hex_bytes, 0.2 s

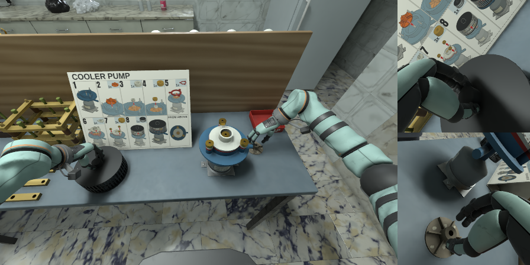R 240 506 390, 0 100 0, -99 0 -14, 30, tips 13 18 104, 20 61 105, 5 61 105. L -342 478 277, 0 100 1, -12 1 -99, 21, tips 13 -23 104, 21 -57 105, 4 -56 105. Base. Head -2 41. Camera 552, 0 76 65, 100 -1 0

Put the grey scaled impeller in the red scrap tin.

7EF81D895800800800AC77FE82D8048017DA7F98007D87FF8437EB6F5800800800EC2800800800800800800800800800800800800800800
